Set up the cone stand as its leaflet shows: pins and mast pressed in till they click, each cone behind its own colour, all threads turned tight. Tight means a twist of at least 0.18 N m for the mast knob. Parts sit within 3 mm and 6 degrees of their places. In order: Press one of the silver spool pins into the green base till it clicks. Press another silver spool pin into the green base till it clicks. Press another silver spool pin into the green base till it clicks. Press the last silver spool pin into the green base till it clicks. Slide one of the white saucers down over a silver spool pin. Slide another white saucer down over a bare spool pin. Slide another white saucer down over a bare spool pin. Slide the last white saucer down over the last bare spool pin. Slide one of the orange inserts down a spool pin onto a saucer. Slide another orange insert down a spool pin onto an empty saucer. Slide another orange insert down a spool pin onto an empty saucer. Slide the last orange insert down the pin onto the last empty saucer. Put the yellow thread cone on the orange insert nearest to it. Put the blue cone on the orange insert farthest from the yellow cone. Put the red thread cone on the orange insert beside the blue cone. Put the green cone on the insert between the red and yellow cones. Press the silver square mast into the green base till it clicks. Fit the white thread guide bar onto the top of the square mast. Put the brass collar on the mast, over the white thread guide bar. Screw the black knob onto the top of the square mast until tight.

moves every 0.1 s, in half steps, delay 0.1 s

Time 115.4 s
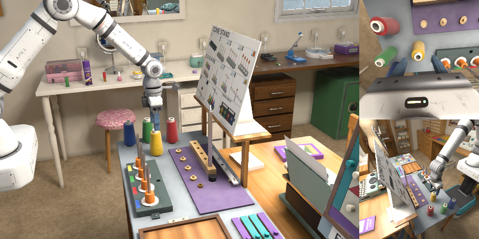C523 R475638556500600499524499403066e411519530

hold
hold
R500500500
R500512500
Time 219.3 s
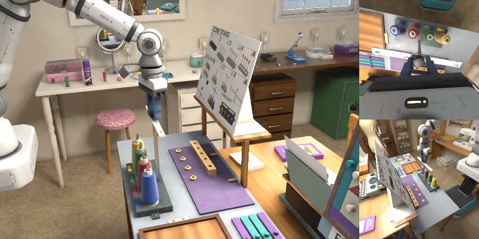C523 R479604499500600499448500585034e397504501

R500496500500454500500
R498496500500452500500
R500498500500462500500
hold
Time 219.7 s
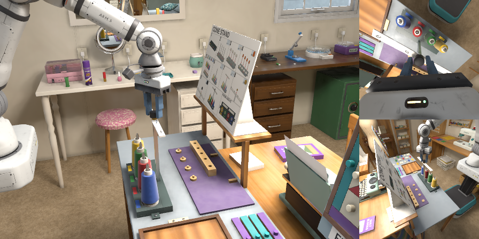C523 R479603499500600500422500562034e397504501

hold
hold
R500500500500500500466
hold
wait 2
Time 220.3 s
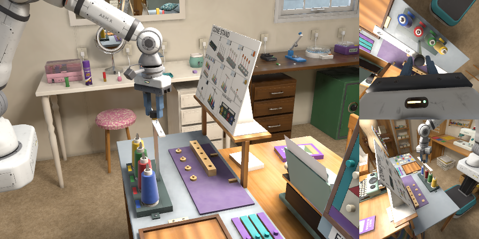C523 R479603499500600500419500559033e397504501

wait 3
R500502500
R500504500
hold
R500506500
R500508500
R500510498500508500500
R500510500500524500500
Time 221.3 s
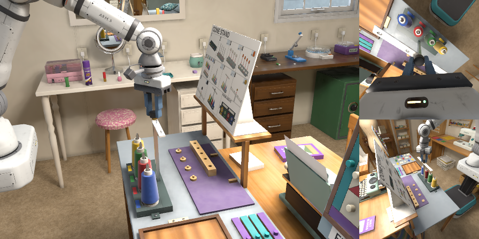C523 R479603499500600500420500559026e397504501

R500510500500538500500
R500510500500544500500
R500510500500544500500
R500508498500542500500
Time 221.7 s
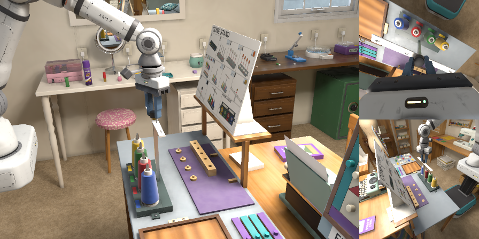C523 R479603499500600500434500575027e397504501

R500508498500542500500
R500508500500542502500
R500508500498542502500
R500508500498542500500
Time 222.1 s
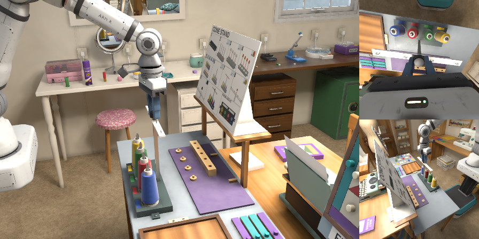C523 R479604499500600500459500591027e397504501

R500508500500532500500
hold
hold
hold
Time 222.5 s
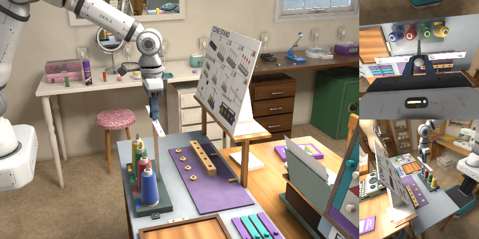C523 R479604499500600500477500597026e397504501

R500508500500504500510
R500508500500502500508
hold
hold
R498498500500502500500
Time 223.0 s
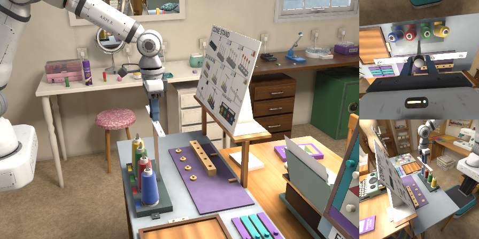C523 R479605499500600500478500597034e397504501

hold
R500484500
R500458500
R491436496
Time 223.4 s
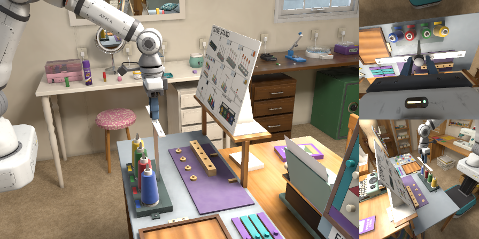C523 R479602499500600500478500598034e397504501

R474430493
R457434489
R435442484
R433454482
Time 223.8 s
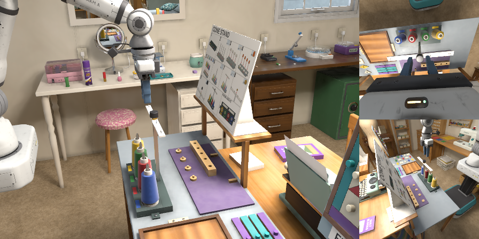C523 R472588497501600500478500598034e387499501

R446470487
R468484493
R487494497
hold
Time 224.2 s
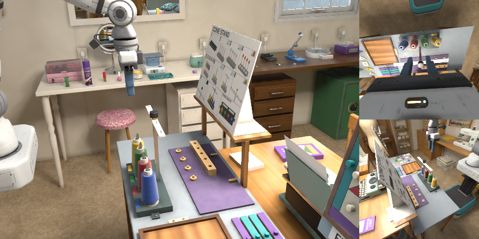C523 R462582495501600500478500598034e375494500

hold
hold
hold
hold
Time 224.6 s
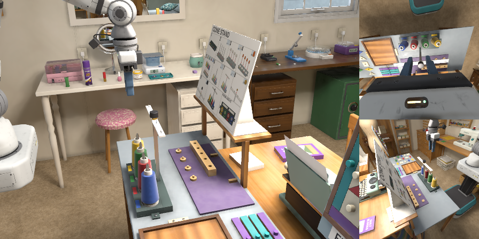C523 R462582495500600500478500598034e375494500

hold
hold
hold
hold
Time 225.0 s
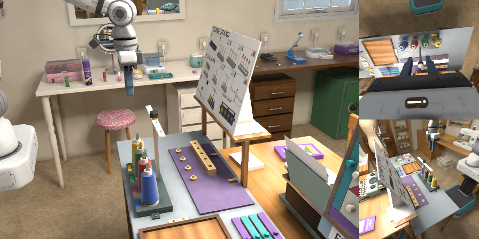C523 R462582495500600500478500598034e375494500

hold
hold
hold
hold
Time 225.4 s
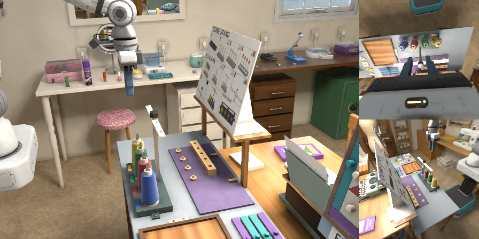C523 R462582495500600500478500598034e375494500

done
